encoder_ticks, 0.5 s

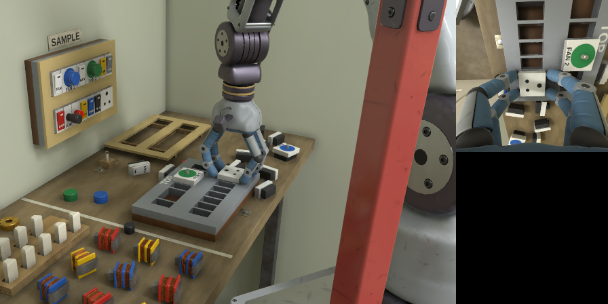R joints -1 33 120 2 27 -41, 759 12 825, -1 1 -100, 76 65 0, 48, tips 18 -32 146, 18 32 146, -18 32 146, -18 -31 146. Torso joints 381. Base. Camera -35 469 1265, 80 -45 -40, -47 -88 5
2036,2423,3418,2065,2357,1585,48,18,-32,146,18,32,146,-18,32,146,-18,-31,146,381,0,0,2048

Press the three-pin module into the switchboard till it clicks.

2032,2396,3421,2051,2371,1608,28,19,-21,146,18,21,146,-18,22,146,-18,-21,146,381,0,0,2048
